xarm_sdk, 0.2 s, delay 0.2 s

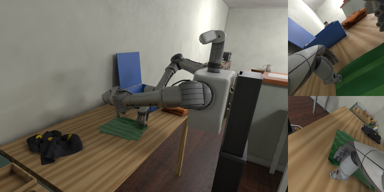R 491 -146 810, 0 -19 -98, 1 98 -19, 45, tips 14 20 134, 25 81 136, 6 81 135, -11 82 131. L 705 -148 809, -1 -19 -98, 0 98 -19, 44, tips 14 -21 134, 24 -81 136, 6 -81 135, -11 -82 131. Base. Camera -95 1010 1426, 44 -84 -31, -87 -49 7
right.set_servo_cartesian([490.7, -146.0, 809.9, -169.0, 0.2, 179.5])
right.set_gripper_position(366)
right.move_thumb(13.6, 20.3, 133.9)
right.move_index(24.8, 81.0, 135.6)
right.move_middle(6.5, 81.4, 135.2)
right.move_ring(-11.3, 81.8, 131.2)
left.set_servo_cartesian([705.4, -148.4, 808.9, -169.0, -0.3, 179.7])
left.set_gripper_position(362)
left.move_thumb(13.7, -20.7, 133.9)
left.move_index(24.4, -81.1, 135.6)
left.move_middle(6.3, -81.0, 135.1)
left.move_ring(-11.4, -81.8, 131.2)
base.move(0.0, 0.0, 0.0)

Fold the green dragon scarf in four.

right.set_servo_cartesian([490.8, -161.4, 810.1, -168.6, 0.0, 179.5])
right.set_gripper_position(365)
right.move_thumb(13.8, 20.4, 133.9)
right.move_index(24.9, 81.0, 135.7)
right.move_middle(6.5, 81.3, 135.2)
right.move_ring(-11.3, 81.9, 131.1)
left.set_servo_cartesian([705.1, -161.4, 809.2, -167.6, -0.1, 179.3])
left.set_gripper_position(365)
left.move_thumb(13.8, -20.7, 133.9)
left.move_index(24.5, -81.0, 135.6)
left.move_middle(6.0, -81.4, 135.8)
left.move_ring(-11.4, -81.8, 131.1)
base.move(0.0, 0.2, 0.0)
